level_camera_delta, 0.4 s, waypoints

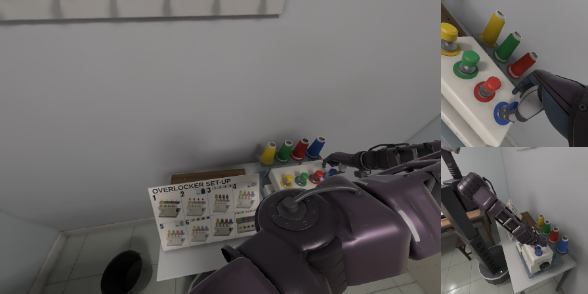R 445 505 352, 0 100 0, -36 0 93, 24, tips 9 12 105, 13 61 105, 5 37 62, -8 34 55, -18 33 50. Base. Head -45 46. Camera 751, 0 72 69, 100 1 0

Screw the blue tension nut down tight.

R529500485500500500494t505507499i500499500m500499500l500500499 B500500500 E501500
